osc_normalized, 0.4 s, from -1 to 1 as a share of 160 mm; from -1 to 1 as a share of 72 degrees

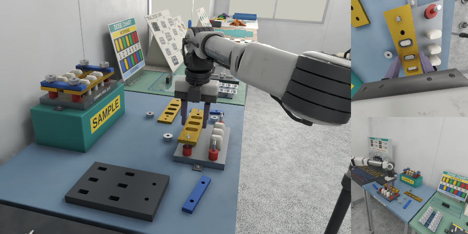R 646 -26 74, 0 -1 -100, -100 8 0, 48. Base. Camera 596 683 429, 13 -89 -44, -99 -16 4

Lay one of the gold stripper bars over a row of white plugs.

[0.000, 0.001, -0.094, 0.000, 0.000, 0.000, 0.31, 0.000, 0.000, 0.000]
